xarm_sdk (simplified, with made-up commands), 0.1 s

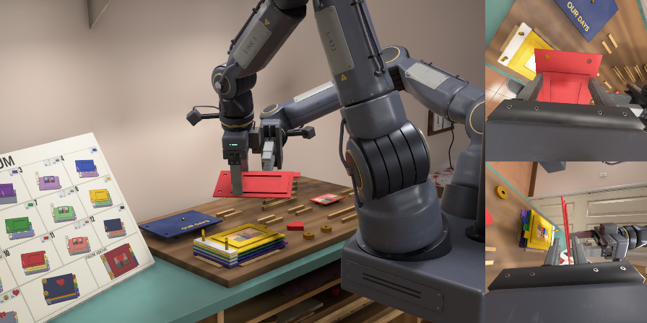R 455 83 172, -60 76 -26, -14 21 97, 20. L 436 183 163, 15 -19 -97, 60 -76 24, 83. Base. Camera -524 1078 519, 71 -67 -24, -69 -73 -2
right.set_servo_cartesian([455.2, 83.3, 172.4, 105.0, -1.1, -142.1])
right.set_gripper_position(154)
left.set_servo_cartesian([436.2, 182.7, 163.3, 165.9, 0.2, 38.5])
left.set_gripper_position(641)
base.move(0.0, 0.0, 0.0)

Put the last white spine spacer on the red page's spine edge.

right.set_servo_cartesian([451.9, 29.0, 182.1, 111.5, -4.9, -146.3])
right.set_gripper_position(278)
left.set_servo_cartesian([433.9, 185.7, 159.6, 166.2, 0.5, 41.2])
left.set_gripper_position(566)
base.move(0.1, 0.0, 0.0)
